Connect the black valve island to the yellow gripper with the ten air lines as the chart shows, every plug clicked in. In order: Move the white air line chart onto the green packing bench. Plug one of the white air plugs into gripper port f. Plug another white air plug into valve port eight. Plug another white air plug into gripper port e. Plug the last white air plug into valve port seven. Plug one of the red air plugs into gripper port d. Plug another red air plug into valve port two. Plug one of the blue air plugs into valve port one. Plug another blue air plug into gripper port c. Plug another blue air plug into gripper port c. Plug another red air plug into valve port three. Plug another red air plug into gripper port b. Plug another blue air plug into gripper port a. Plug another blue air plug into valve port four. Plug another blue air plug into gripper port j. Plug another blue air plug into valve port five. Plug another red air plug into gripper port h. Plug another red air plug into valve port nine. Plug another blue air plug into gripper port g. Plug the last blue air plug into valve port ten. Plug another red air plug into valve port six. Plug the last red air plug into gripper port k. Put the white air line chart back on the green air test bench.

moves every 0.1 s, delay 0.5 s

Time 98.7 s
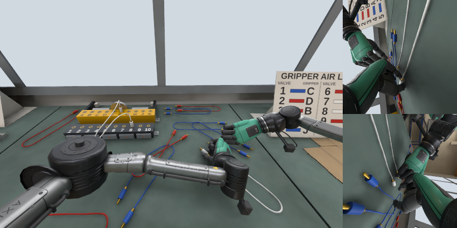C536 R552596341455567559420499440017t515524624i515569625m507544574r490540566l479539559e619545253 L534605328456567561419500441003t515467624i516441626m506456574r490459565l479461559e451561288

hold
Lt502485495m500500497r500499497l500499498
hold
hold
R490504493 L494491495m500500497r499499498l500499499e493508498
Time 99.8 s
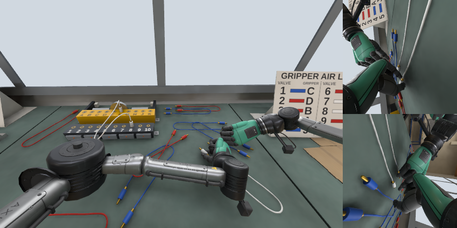C536 R548598338454567559421499439017t515524624i515569625m507544574r490540566l479539559e619545252 L531602326456567560419500442002t515466624i516442626m506455564r490458556l478459552e448563287

Lt501492498i500510497
Lt501494498i500508497
Rt501500500 Lm500500501r500500501
Rt501502500i500497500
Rt501505500i501495500 Lt501492498l500500501
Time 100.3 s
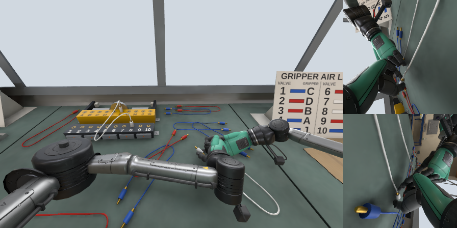C536 R543605334454567559421499439017t514524624i515569625m507544574r490540566l479539559e619547252 L526596322456567560419500442002t515466624i517442626m506455563r490457556l478458551e443562288

hold
Rt501505500i501494500
Rt500504500i500494500
R500501500t500504500i500494500
Rt500504500i501493500
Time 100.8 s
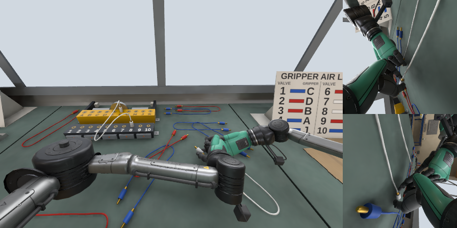C536 R543605334454567559421499439016t514525624i515569625m507544574r490540566l479539559e619547252 L526596323456567560419499441004t515467624i516442625m506455563r490458557l478458551e443562288

Rt500504500i501492499 L500500500
Rt500504500i501491499
Rt500502500
Rt501505498i502491497
Rt501511496i502486495m500500497r500500497l500500498
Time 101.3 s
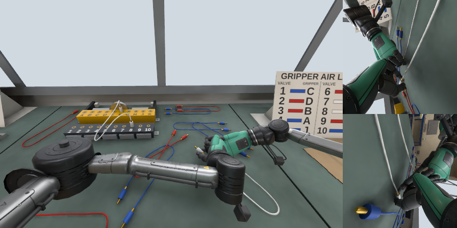C536 R543605334454567559421499439007t515532624i515564626m507544574r490540566l479539559e619547252 L526596323456567560419500441004t515467624i516442625m506455563r490457557l478458552e443562288

Rt502516494i503482493
Ri503483494m500500497r500500497l501500497
Rm500500497r500500497
Rm500500497l501501498
Rm500500497r500500497l500500498
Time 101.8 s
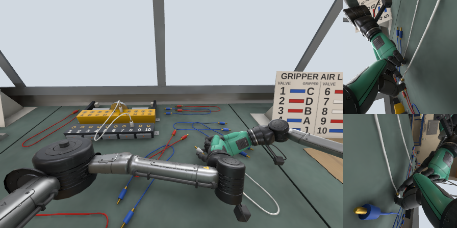C536 R543604334454567559421499439003t515533624i516559626m507544574r490540566l479539559e619547252 L526596322456567560419500441004t515467624i516442625m506455563r490457557l478458552e444562288

hold
Rm500500497r500501497l500500498
hold
hold
R500496500m500500497r500501498l500501498 L500494501499499499500
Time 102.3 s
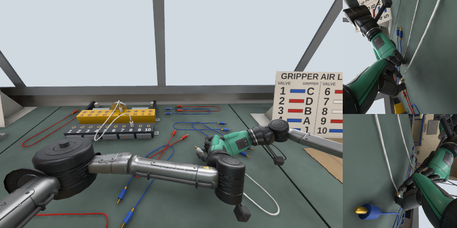C536 R543605334454567559421499439002t515535624i516559626m507544568r490540560l479540555e619547252 L526596322456567560419500441004t515467624i516442625m506455563r490457557l478458552e443562288

R501489501499501499500 L499486501497497497500
R501475502496506498500t501513496i502485495m500501498 L497475500494495495500
R502463503493511497500t500508498i501490497m500501499r499501499l500501499e504485494 L494467500492493493500
R504452504489516496500t500506498i501492497l500501500e504481494 L491460499490491491500
R504445505486521495500m500500501r500501500 L489458499490490490500e498488504
R503443504484524494500 L490458500490491490500m500501501e497479506
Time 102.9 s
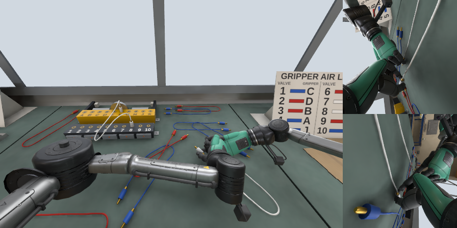C536 R543603334454567558421499439002t515535624i516559626m507544564r490541557l479541552e620547252 L526595323456568559420500441004t515467624i516442625m506455563r490457557l478458552e443562288

R500444503483525494500t501508498r500500501 L492460502490491490500e495470506
R497450503483525496500 L492463504490490489500e492468505
R495457503483525499500 L491466505490490488500t502492498e489470504
R493466503482524501500 L489470507490489487500e485473502
R491470503483524503500 L489472509491489486500e482475500
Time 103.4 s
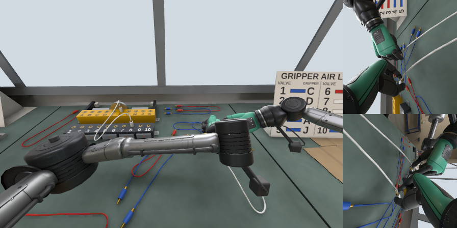C536 R545584336472578556409497459004t515533624i516558626m507545563r490542556l478542551e621540250 L523578322460581543428501430004t515467624i516442625m506455563r490457557l478458552e443558289

R489473501483525504500 L489474510492489485500e481476498
R489476500483525504500 L490476509492489485500e483479498
R489478501483525505500 L490478509492489485500e483488497
R489482501484524506500 L489482510492490485500
R490486502486524509500 L486488511494490484500
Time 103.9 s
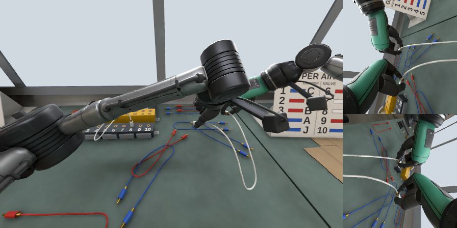C536 R545560337499594534400497504003t515533624i516559626m507545564r490542557l478542551e618531256 L519560323473594520442501418003t515467624i516442625m507456564r490457557l478458552e437542292

R491493501487524511500 L484495510495489484500
R492497501488525512500 L483498509495489484500
R492499502489525513500 L482499509496490484500
R493500502489524514500 L481500509496490484500
R494501501489524514500 L481500509496489484500e481523491
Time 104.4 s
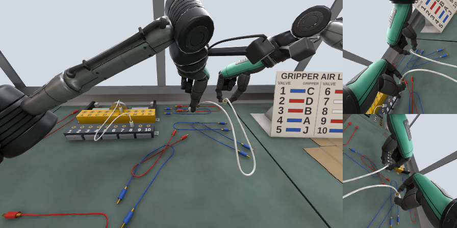C536 R540548336500600503413498549003t515533624i516559626m507545564r490542557l478542551e612524263 L514548328498600502461501408003t516467624i516442625m507456564r490457557l478458552e428535291

R495501501491524514500 L483501508497489484500
R496501501493524515500 L485501506498489484500
R498501500494523515500 L487501504498490484500t500492498
R499501498496521515500e509504484 L490501503499491485500
R499500498497516511500 L493501502500493489500
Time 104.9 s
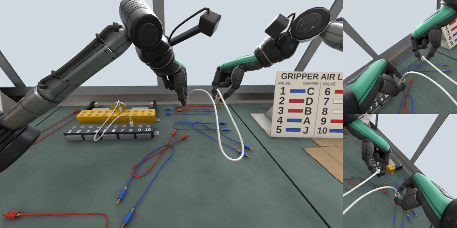C536 R534546337475596486444497583003t515533624i516558626m507545564r490542557l478542551e613525262 L506546333528596496480502402003t516467624i516442625m507456564r490457557l478458552e417544287

R499500499498511507500 L496500501500496493500
R499501500499506504500 L498500500499498497500
hold
Rt502509498i501493498l501499501 L500500500500500500500
hold
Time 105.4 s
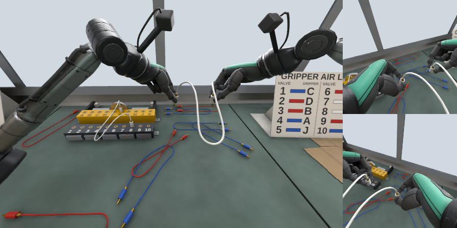C535 R531547337443582493487500599003t515533624i516558626m507545564r490542557l478542551e618528254 L499547337557582501501501400003t515467624i516442625m507456564r490457557l478458552e407556280

hold
hold
hold
B500504500
B500516500
